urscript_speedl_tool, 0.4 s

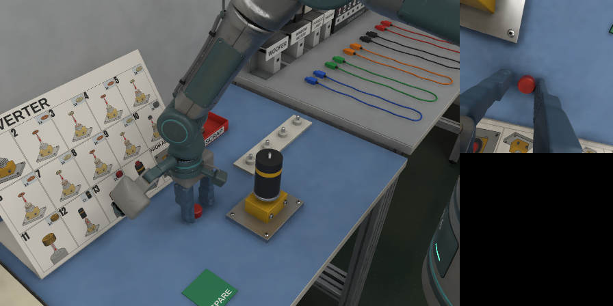R -81 736 686, 0 100 0, -63 0 -78, 44. Base. Camera 748, 0 64 77, 100 -1 0

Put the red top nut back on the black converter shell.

speedl(in_tool([0.001, -0.004, 0.000, 0.00, 0.00, 0.00]), a=5)
rq_move(204)
set_base([0.000, 0.000, 0.000])
